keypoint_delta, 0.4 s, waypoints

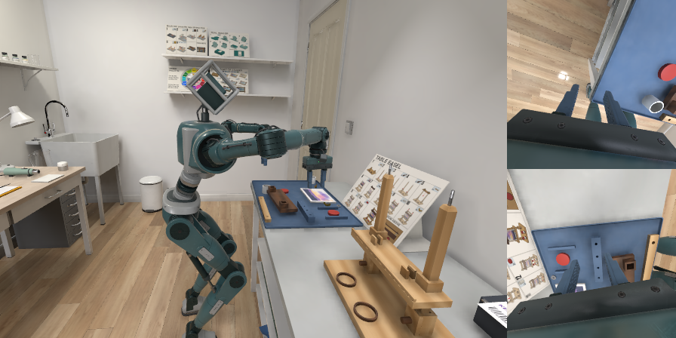R 270 343 986, 4 100 -1, -97 4 -23, 46. L 79 396 1531, 3 100 -5, 23 -5 -97, 46. Base. Camera 514, 1 28 96, 100 -3 0

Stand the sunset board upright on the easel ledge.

R513521540502496525517502488 L581515449506494489513502480 B500500500
